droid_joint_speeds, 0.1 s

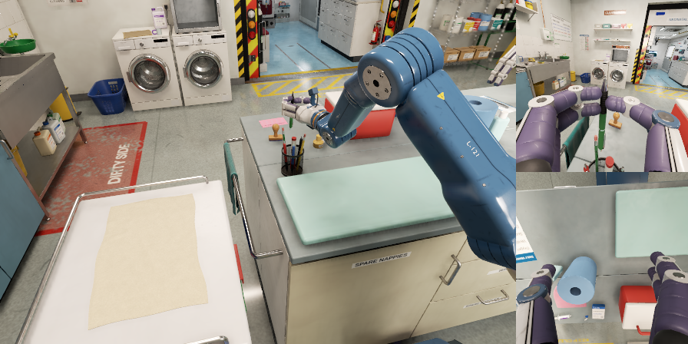R joints 162 0 76 0 -85 -90, 547 -225 363, 0 0 -100, 0 100 0, 126, tips 0 -75 146, 12 74 147, -12 74 147. L joints 144 25 107 -1 57 71, 733 396 288, 97 26 1, 26 -97 0, 4, tips 0 13 129, 12 -8 131, -12 -8 131. Torso joints 722. Camera -136 678 676, 79 -15 -59, -21 -98 -3

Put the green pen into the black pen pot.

[0.02, -0.01, 0.02, 0.01, 0.00, 0.00, 0.00, 0.000, 0.000, 0.000, 0.000, 0.000, 0.000, 0.000, 0.000, 0.000, -0.23, -0.03, 0.02, -0.05, 0.19, 0.11, 1.00, 0.000, 0.000, 0.000, 0.000, 0.000, 0.000, 0.000, 0.000, 0.000, 0.000]
